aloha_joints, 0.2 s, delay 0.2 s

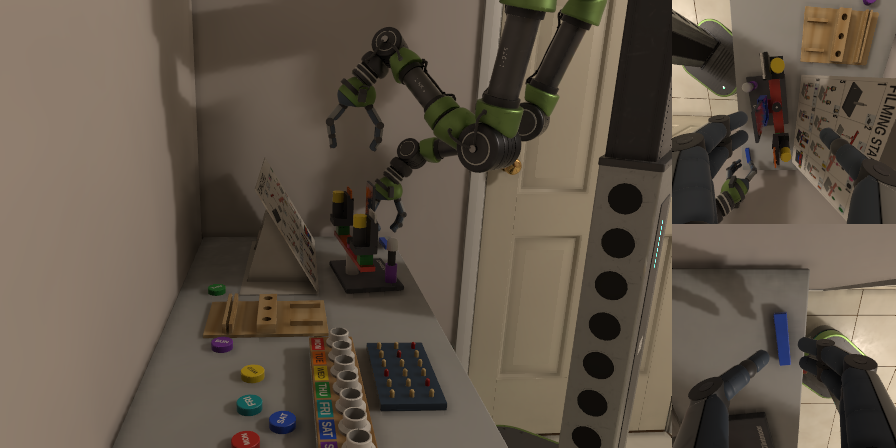R joints -6 12 64 33 -48 124, 568 -127 61, 0 0 -100, -70 -71 0, 31, tips 0 -25 146, 12 24 147, -12 24 146. L joints -12 3 127 -33 -99 -146, 476 206 364, 0 6 -100, 79 61 4, 79, tips 0 49 146, 12 -47 147, -12 -47 147. Torso joints 803. Base. Camera -309 1396 578, 55 -79 -28, -82 -58 2
[-0.211, 0.054, 2.218, -0.576, -1.736, -2.551, 0.63, 0.000, 0.049, 0.146, 0.012, -0.047, 0.147, -0.012, -0.047, 0.147, -0.099, 0.212, 1.111, 0.584, -0.837, 2.161, 0.25, 0.000, -0.025, 0.146, 0.012, 0.024, 0.147, -0.012, 0.024, 0.146, 0.803, 0.000, 0.000, 0.000]

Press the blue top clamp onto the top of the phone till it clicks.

[-0.130, 0.077, 2.217, -0.504, -1.753, -2.548, 0.63, 0.000, 0.049, 0.146, 0.012, -0.048, 0.147, -0.012, -0.048, 0.147, -0.099, 0.210, 1.113, 0.585, -0.838, 2.160, 0.25, 0.000, -0.025, 0.146, 0.012, 0.024, 0.147, -0.012, 0.024, 0.146, 0.803, 0.000, 0.000, 0.000]
